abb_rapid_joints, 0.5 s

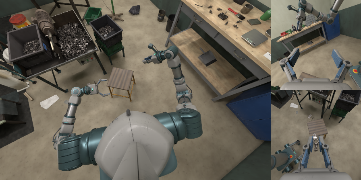R joints 29 30 -6 116 62 -94 162, 514 -196 1036, 43 54 -73, 78 -62 1, 17. L joints 8 39 -16 108 121 -67 80, 384 119 983, 0 -100 -7, -92 3 -38, 96. Torso joints 406. Base. Camera 51 -5 1684, 35 -9 -93, -22 -97 1
T_ROB_R: MoveAbsJ [29.3,30.0,-6.3,115.6,61.6,-94.2,161.6], vmax, fine, tool0;
T_ROB_R: g_MoveTo 17.3;
T_ROB_L: MoveAbsJ [7.8,39.2,-16.3,108.0,121.2,-67.2,80.2], vmax, fine, tool0;
T_ROB_L: g_MoveTo 96.0;
Set_torso [406.4];
Set_base [0.0,0.0,0.0];

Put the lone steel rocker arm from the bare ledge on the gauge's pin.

T_ROB_R: MoveAbsJ [29.3,29.9,-6.4,115.9,61.5,-94.3,161.8], vmax, fine, tool0;
T_ROB_R: g_MoveTo 0.0;
T_ROB_L: MoveAbsJ [7.5,39.3,-16.1,108.1,121.4,-67.2,80.0], vmax, fine, tool0;
Set_base [36.5,-146.5,-6.3];
